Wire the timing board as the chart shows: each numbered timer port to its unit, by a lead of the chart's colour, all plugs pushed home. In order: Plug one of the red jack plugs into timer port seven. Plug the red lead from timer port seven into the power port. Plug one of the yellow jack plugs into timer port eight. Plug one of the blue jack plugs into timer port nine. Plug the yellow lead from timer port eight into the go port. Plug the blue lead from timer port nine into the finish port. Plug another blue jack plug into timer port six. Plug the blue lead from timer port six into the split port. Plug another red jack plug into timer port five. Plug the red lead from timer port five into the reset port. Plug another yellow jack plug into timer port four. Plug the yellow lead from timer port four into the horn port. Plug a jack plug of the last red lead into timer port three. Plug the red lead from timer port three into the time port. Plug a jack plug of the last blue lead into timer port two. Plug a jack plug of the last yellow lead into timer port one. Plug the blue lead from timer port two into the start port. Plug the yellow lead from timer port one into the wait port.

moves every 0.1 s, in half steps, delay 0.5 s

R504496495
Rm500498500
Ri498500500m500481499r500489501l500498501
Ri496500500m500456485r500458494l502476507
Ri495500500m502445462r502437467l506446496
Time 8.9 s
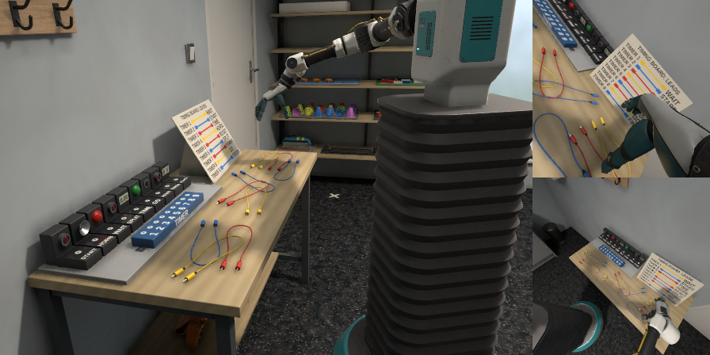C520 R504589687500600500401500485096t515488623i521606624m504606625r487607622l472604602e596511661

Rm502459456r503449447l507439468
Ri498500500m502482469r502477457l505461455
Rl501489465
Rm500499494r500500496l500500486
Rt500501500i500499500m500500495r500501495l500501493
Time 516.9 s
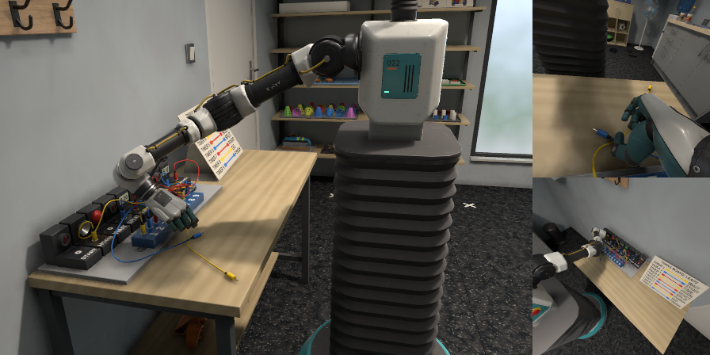C520 R440631521527590534579500439011t517529606i517566607m507543574r491541566l479539560e469555551

R522536529500506503500
R521540524498506501500
R516538518
R509532508498502501500
R505522504
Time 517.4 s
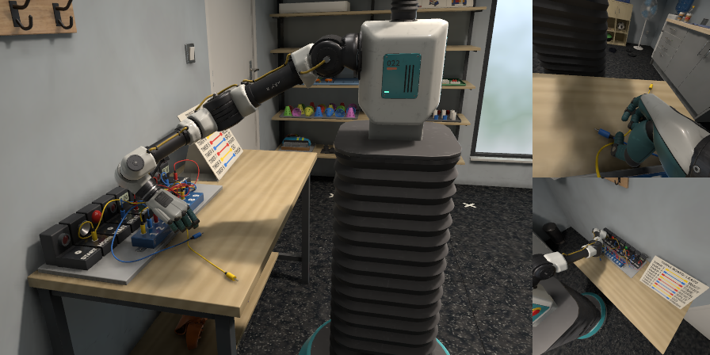C520 R441634522527590533578500437011t517529606i517566607m507543574r491541566l479539560e469555553

R504514499
R504506499
hold
Rt500500501i500499501
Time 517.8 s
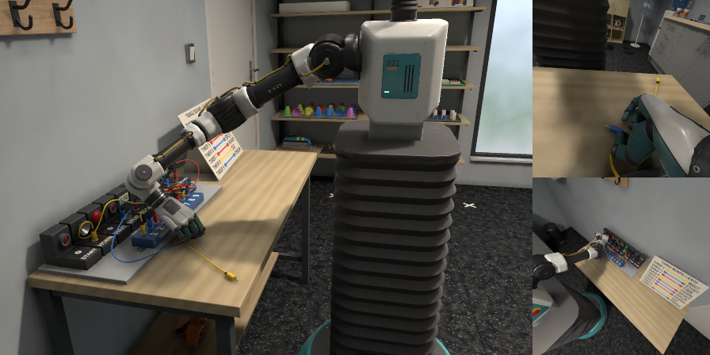C520 R444642527528591532576500434011t517528606i517566607m507543574r491541566l479539560e471558555

Rt500504501i501496501
hold
Rt500505500i501495500
Ri500495500
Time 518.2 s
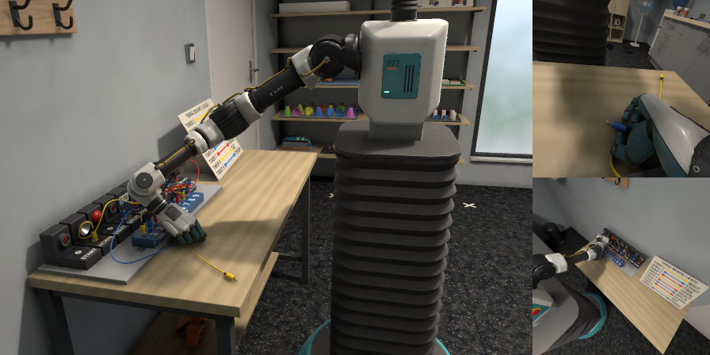C520 R444646527527591532575500434011t518528606i517566607m507543574r491541566l479539560e473562552

Ri500495500
Ri500495500
Rt499503500i500495500
Rt499501499i500498499
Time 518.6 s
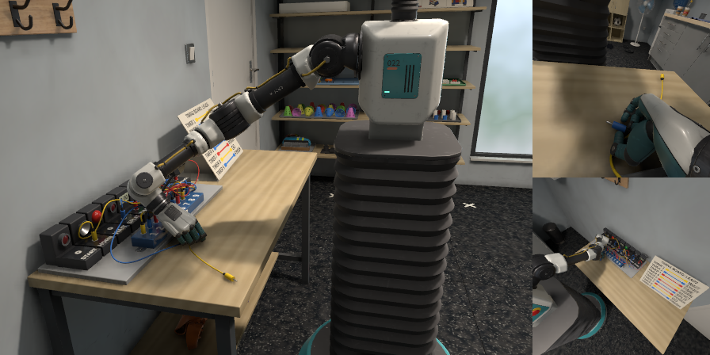C520 R444646527527591532575500434008t518530607i518563608m507543574r491541566l479539560e473562552

Rt500505498i501496498m500500498r500500498l500500498
Rt500508496i501493496m500500497r500500497l500500497
Ri501492496m500500497l501500497
Rt500508497m500500497r499500497l501500497
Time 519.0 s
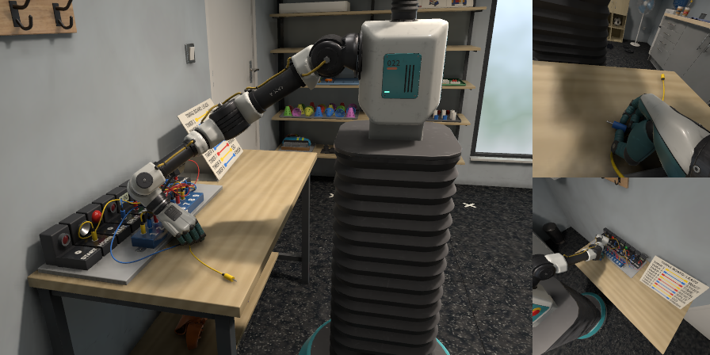C520 R444646527527591532575500434003t518532607i518557608m507543574r491541566l479539560e473562552

Rm500500497r499500497
Rm500500497l500500498
Rm500500497r500500497l500500498
R506496501t500510496i502491496m500500497l500500498
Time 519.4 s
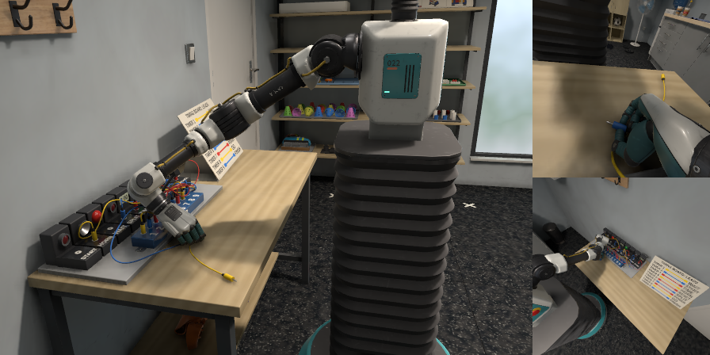C520 R444646527527591532575500434001t518534606i519556607m507543572r491541564l479539558e473562552

R504486499t501515492i503485492m500500497r500501497l500501498
R503472500t502519489i504483489m500500497
R500452500504502502500t502518490i503484490m500501498r500501498l500501498
R498440497508504507500t501513493i502487493m500501498r500501498
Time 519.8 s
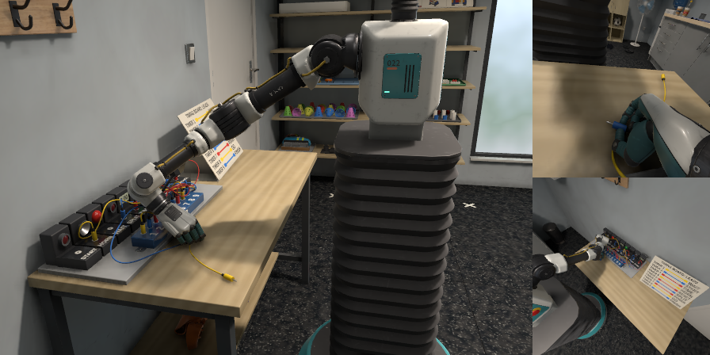C520 R444646527527591532575500434001t518534606i519556607m507544569r490540561l479539555e473562552

R494438489513504510500t501510495i502490495l500501498
R492442483517506515500t501512494i502488493m500501499r500501499l500501499
R487454477520508520500i501489493r500501499
R483466475523510523500t501509495i501491495r500502499l500501500
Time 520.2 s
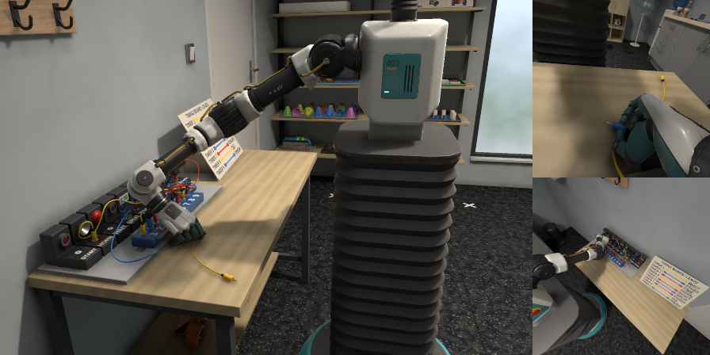C520 R444644527527591532575500434000t518534606i519556608m507544565r490541558l478540553e472559554

R482472476524512525500
R480472477524512527500
R480474477520512530500
R481476475519512531500
